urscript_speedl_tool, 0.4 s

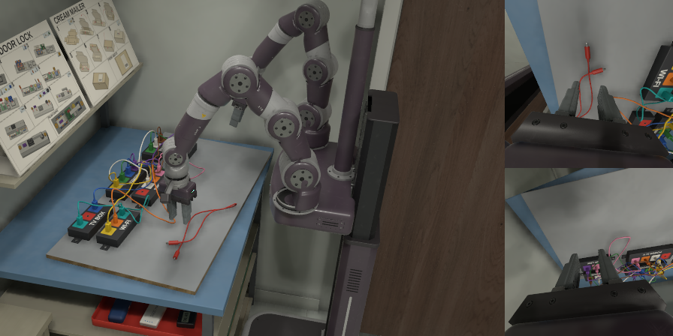R -10 867 1798, -24 97 7, -27 0 -96, 36. L -156 947 1307, 4 100 8, -91 0 42, 36. Base. Camera 1074, 3 51 86, 100 -6 0

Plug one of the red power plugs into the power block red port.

speedl(in_tool([0.000, 0.000, 0.000, 0.00, 0.00, 0.00]), a=5) # right
rq_move(158) # right
speedl(in_tool([0.006, 0.021, 0.028, 0.05, 0.05, 0.69]), a=5) # left
rq_move(158) # left
set_base([0.000, 0.000, 0.000])
